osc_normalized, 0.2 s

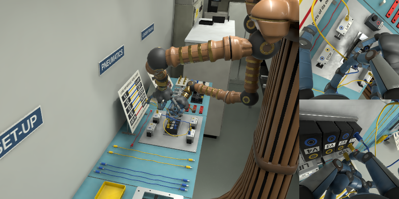R 528 -207 108, 40 66 -64, 35 54 77, 0, tips 0 28 137, 14 -1 179, 0 -23 93, -13 0 180. L 576 -199 192, -1 -35 -94, -18 -92 34, 0, tips 0 7 164, 116 0 177, 0 -8 163, -127 0 172. Base. Camera 252 1447 1071, 22 -87 -44, -97 -26 2

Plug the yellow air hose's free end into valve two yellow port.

[0.002, -0.004, -0.027, -0.001, 0.011, -0.001, 1.00, 0.000, 0.000, 0.000, 0.000, 0.000, 0.000, 0.000, 0.000, 0.000, 0.000, 0.000, 0.000, 0.002, -0.004, -0.027, 0.000, 0.000, 0.000, 1.00, 0.000, 0.000, 0.000, 0.000, 0.000, 0.000, 0.000, 0.000, 0.000, 0.000, 0.000, 0.000, 0.000, 0.000, 0.000]
